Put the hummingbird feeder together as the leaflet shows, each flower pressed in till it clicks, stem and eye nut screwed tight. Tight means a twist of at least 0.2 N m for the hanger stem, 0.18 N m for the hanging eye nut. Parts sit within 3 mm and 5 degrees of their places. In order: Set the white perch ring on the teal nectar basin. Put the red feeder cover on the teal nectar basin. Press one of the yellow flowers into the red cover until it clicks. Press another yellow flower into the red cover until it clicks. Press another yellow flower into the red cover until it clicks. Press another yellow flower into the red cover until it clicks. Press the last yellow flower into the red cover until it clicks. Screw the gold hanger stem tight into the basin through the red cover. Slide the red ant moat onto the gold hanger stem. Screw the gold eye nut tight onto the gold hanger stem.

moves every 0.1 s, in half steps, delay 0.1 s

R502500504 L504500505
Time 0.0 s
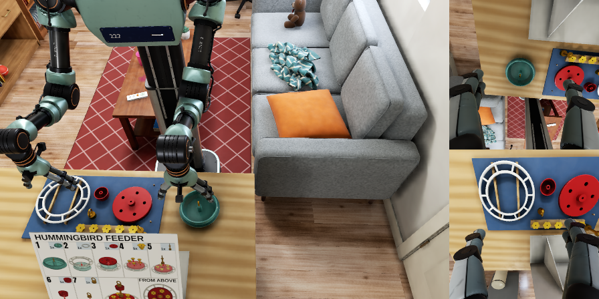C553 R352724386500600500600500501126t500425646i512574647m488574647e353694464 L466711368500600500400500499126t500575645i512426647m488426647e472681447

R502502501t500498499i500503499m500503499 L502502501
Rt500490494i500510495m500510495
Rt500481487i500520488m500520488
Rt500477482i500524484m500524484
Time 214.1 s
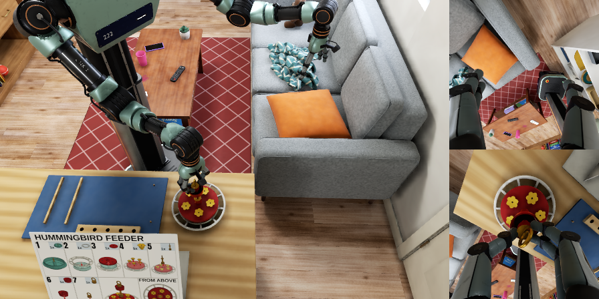C553 R469736392499600500417499445016t500483644i512518646m488514645e406687444 L581709511500600500434500425126t500575645i512426647m488426647e509667547

L496502505
R498502506
hold
hold
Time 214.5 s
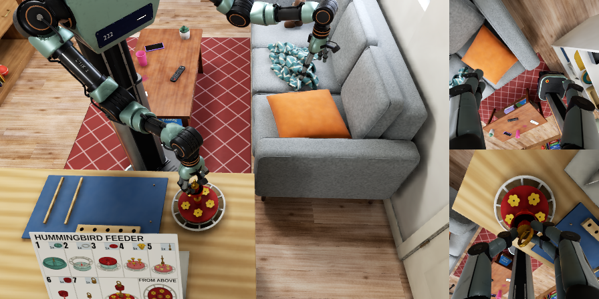C553 R469735392499600500422499437016t500483644i512518646m488514645e406688445 L581709511500600500433500425126t500575645i512426647m488426647e509667547

R498502506500498500500t500515494i500487496m500491497
Rt500503499i500498499m500498499
Rt500499500i500501500m500501500
Rt500498500i500502500m500502500
Rt500497500i500503500m500504500
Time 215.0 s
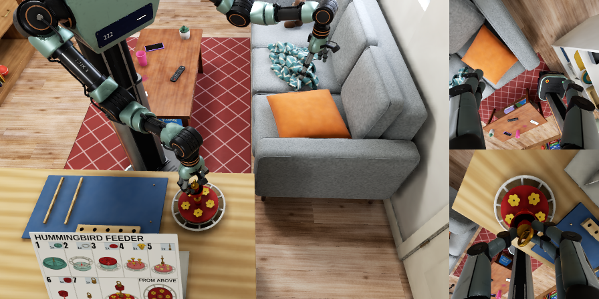C553 R469736392499600500423500437020t500481645i512520646m488515645e406688445 L581709511500600500433500425126t500575645i512426647m488426647e509667547

Rt500494500i500506500m500509500
Rt500484500i500516500m500518501
R499500504500500500500t500478500i500521500m500524501
Rt500474501i500525500m500527501
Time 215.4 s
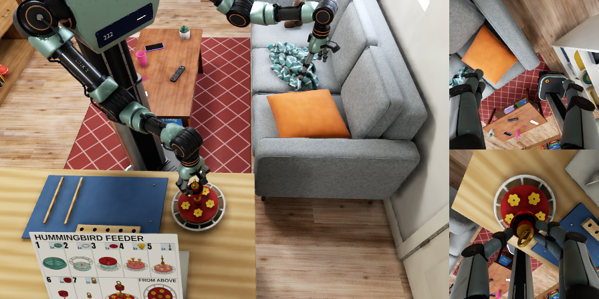C553 R469736392499600500423500436041t500470645i512530647m488527646e406688445 L581709511500600500434500425126t500575645i512426647m488426647e509667547

Rt500475500i500524500m500526500
Rm500518500
hold
Rt500496500
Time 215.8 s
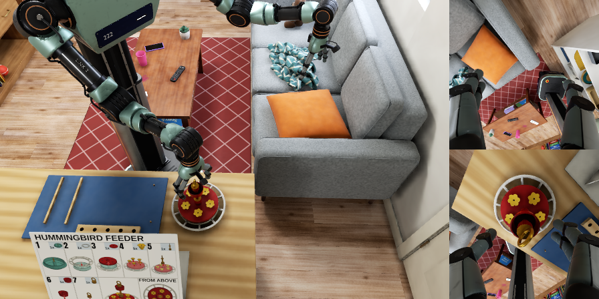C553 R469736392499600500423500437095t500443645i512556647m488556647e406688444 L581709511500600500433500425126t500575645i512426647m488426647e509667547

hold
R490496503
R473488500
R447486494
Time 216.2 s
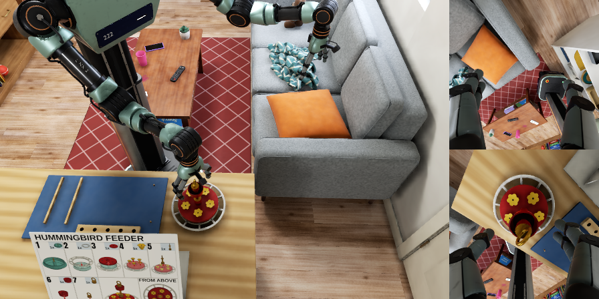C553 R467735391499600500423500437100t500441645i512558647m488557647e406688444 L581709511500600500434500425126t500575645i512426647m488426647e509667547

R422492488
R408496483
R401498483500500500500
R400498482
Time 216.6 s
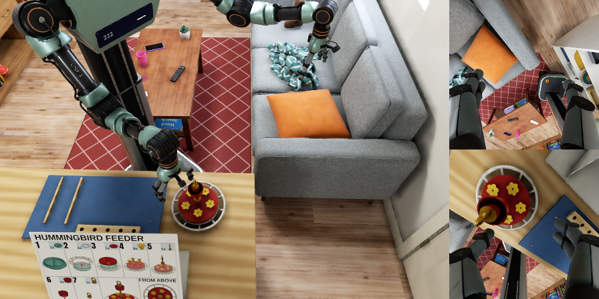C553 R451733388500600500423500437100t500441645i512558647m488557647e394694443 L581709511500600500433500425126t500575645i512426647m488426647e509667547

R401498483500500500500
R404498483
R407498485
R421498487
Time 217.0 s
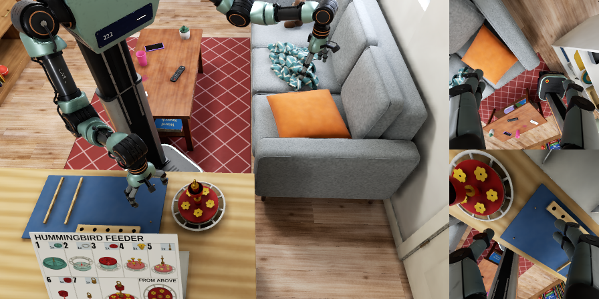C553 R429732383500600500423500437100t500441645i512558647m488557647e374698437 L581709511500600500434500425126t500575645i512426647m488426647e509667547

R440500491
R464500496
R486500499
hold
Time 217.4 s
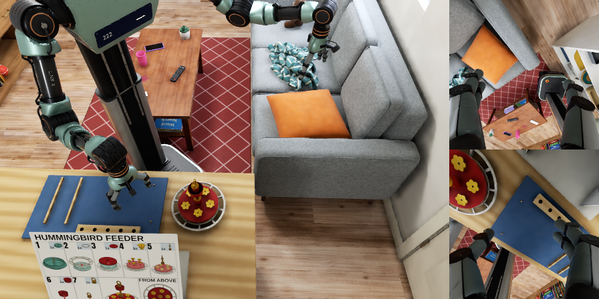C553 R418732380500600500423500437100t500441645i512558647m488557647e358697432 L581709511500600500434500425126t500575645i512426647m488426647e509667547

hold
hold
hold
hold
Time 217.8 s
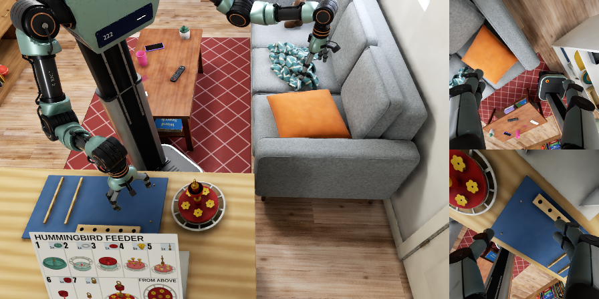C553 R418732380500600500423500437100t500441645i512558647m488557647e358696432 L581709511500600500434500425126t500575645i512426647m488426647e509667547

hold
hold
hold
hold
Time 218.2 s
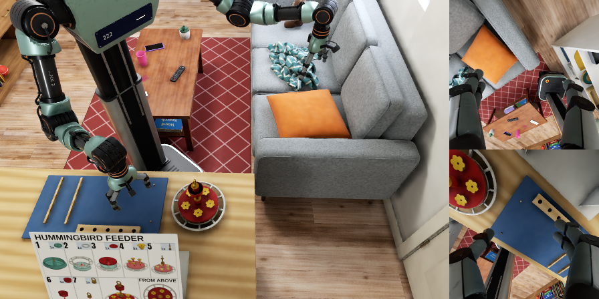C553 R418732380500600500423500437100t500441645i512558647m488557647e358696432 L581709511500600500434500425126t500575645i512426647m488426647e509667547

hold
hold
hold
hold
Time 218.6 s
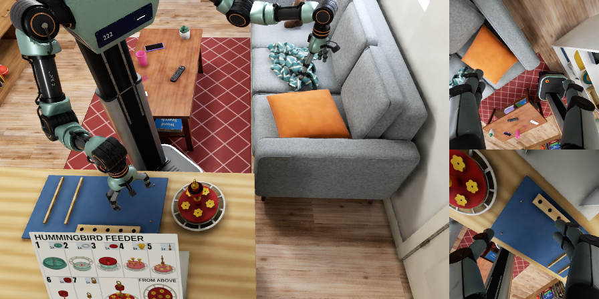C553 R418732380500600500423500437100t500441645i512558647m488557647e358696432 L581709511500600500434500425126t500575645i512426647m488426647e509667547

done
